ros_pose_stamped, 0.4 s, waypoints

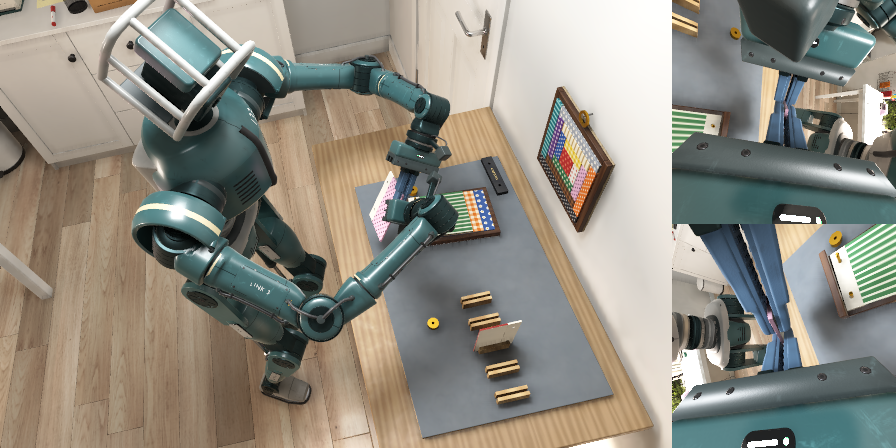R 417 16 198, -53 42 -74, 85 20 -49, 3. L 433 41 236, -24 -68 -69, -84 -21 50, 4. Base. Camera 561 -698 1237, -21 53 -82, 97 21 -11
right_pose: {position: {x: 0.4173, y: 0.0162, z: 0.1985}, orientation: {x: -0.631, y: -0.685, z: 0.024, w: 0.362}}
right_gripper: {position: 0.0030}
left_pose: {position: {x: 0.4330, y: 0.0411, z: 0.2358}, orientation: {x: 0.772, y: -0.501, z: 0.090, w: 0.381}}
left_gripper: {position: 0.0038}
base: {forward: 0.0000, left: 0.0000, turn_left: 0.000}

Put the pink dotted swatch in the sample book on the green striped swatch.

right_pose: {position: {x: 0.4172, y: 0.0162, z: 0.1986}, orientation: {x: -0.631, y: -0.686, z: 0.024, w: 0.362}}
right_gripper: {position: 0.0220}
left_pose: {position: {x: 0.4333, y: 0.0413, z: 0.2359}, orientation: {x: 0.772, y: -0.501, z: 0.090, w: 0.381}}
left_gripper: {position: 0.0000}
base: {forward: -0.0001, left: -0.0001, turn_left: 0.000}
